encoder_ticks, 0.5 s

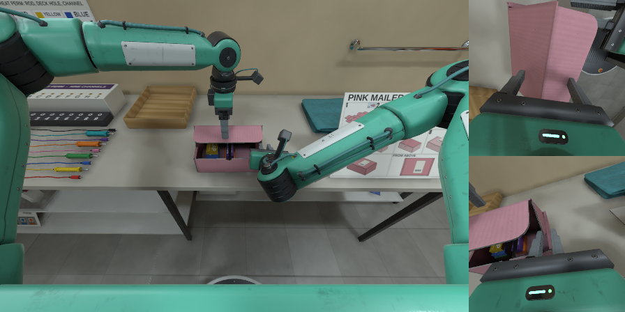R joints 104 27 -122 134 18 -94 125, 550 -101 127, 92 -2 -38, -5 -100 -6, 17. L joints 113 19 -105 92 111 -82 -22, 585 27 196, 0 -1 -100, -100 1 -1, 90. Torso joints 543. Base. Head 0 47. Camera 135 0 533, 68 0 -73, 0 -100 0
3231,2357,655,3577,2256,976,3475,17,3334,2266,848,3093,3315,1117,1793,90,543,0,0,2048,2048,2582

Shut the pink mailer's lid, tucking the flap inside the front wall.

3419,2592,593,3583,2424,1364,3073,22,3333,2267,847,3094,3313,1119,1793,90,544,0,0,2048,2048,2582
